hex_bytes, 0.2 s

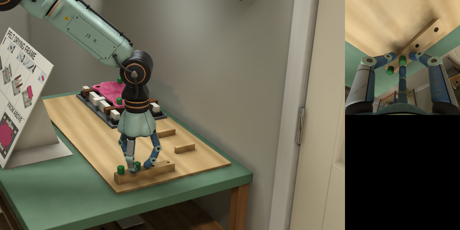R -70 682 1280, 1 100 0, 70 -1 -71, 32, tips 0 -24 146, 21 12 146, -21 12 146. Base. Camera 732, 1 39 92, 100 -3 0

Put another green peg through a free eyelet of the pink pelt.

800800800800800800D338008238007EE7F68018127F6801800800800
